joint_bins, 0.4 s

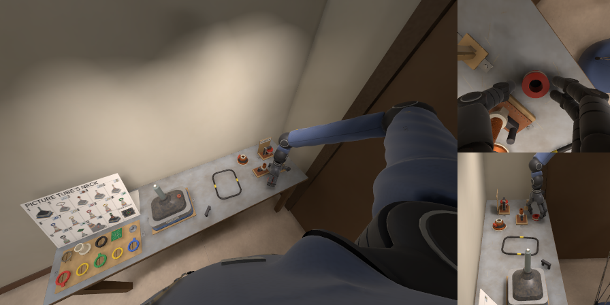R joints 75 60 -118 99 -51 -13 -18, 608 -478 36, -1 0 -100, -81 58 0, 68, tips 0 -46 176, 15 44 178, -15 44 178. Torso joints 877. Base. Camera 132 -30 971, 64 -17 -75, -27 -96 0

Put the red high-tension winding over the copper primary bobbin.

127 127 128 127 129 128 127 113 128 128 128 128 128 128 128 128 128 128 128 128 128
